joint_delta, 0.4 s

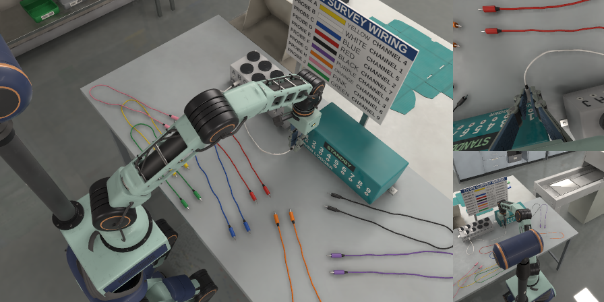R joints 23 44 23 78 -18 62 3, 610 -91 57, 0 0 -100, 0 100 0, 10. Torso joints 319. Base. Camera -9 -526 1134, 33 43 -84, 78 -63 -2

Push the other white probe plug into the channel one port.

R498514497475499510495490
